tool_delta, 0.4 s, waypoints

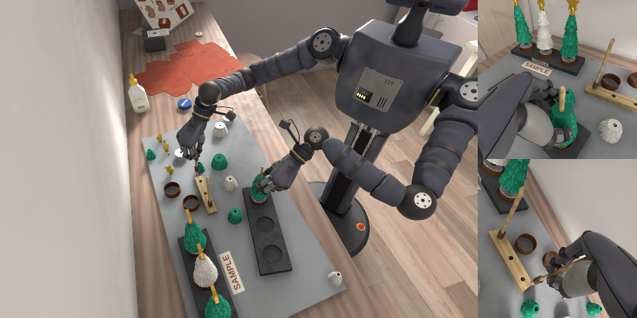R -140 729 646, -2 100 -2, -61 -2 -79, 1, tips 15 36 125, 24 51 125, 7 52 125, -10 40 64, -22 40 58. L 83 744 553, -53 82 22, 39 0 92, 38, tips 15 -18 125, 24 -70 126, 7 -73 126, -10 -40 64, -22 -39 58. Base. Camera 883, 1 75 66, 100 -1 0

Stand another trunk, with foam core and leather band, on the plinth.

R407467480500499500499t500502499i499499500m500499500r500500500l500500500 L492496446499499502517t500506500i500488500m500491500r500500502l500500501 B500500500
